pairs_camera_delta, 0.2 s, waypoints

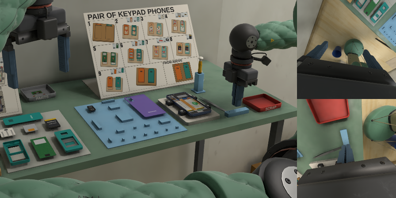R 280 9 1374, -3 91 40, 48 36 -80, 2. L -211 -50 838, -3 91 41, 64 -30 71, 110. Camera 604, 3 -91 -41

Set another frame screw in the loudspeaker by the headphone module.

R: position x=-12 y=-14 z=-10 rotation rx=+0.9 ry=-8.8 rz=-4.9 grip=+4 | L: position x=+0 y=+0 z=+0 rotation rx=+0.1 ry=+0.0 rz=+0.0
